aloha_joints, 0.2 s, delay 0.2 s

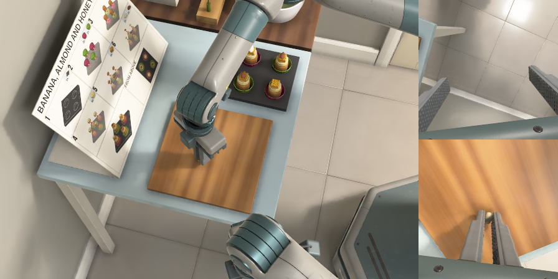R joints 98 40 -111 84 -82 75 -163, 684 -296 39, 0 0 -100, -42 91 0, 12. L joints 107 18 -92 73 104 -98 56, 689 78 260, 0 0 -100, 0 100 0, 128. Torso joints 595. Base. Camera 802 283 1307, -10 -44 -89, -96 27 -2
[1.860, 0.306, -1.599, 1.274, 1.815, -1.707, 0.982, 1.00, 1.708, 0.697, -1.939, 1.475, -1.436, 1.301, -2.838, 0.09, 0.595, 0.000, 0.000, 0.000]

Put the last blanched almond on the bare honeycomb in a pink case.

[1.859, 0.307, -1.599, 1.275, 1.815, -1.706, 0.982, 1.00, 1.836, 0.848, -1.964, 1.692, -1.420, 1.356, -2.189, 0.08, 0.595, 0.000, 0.000, 0.000]
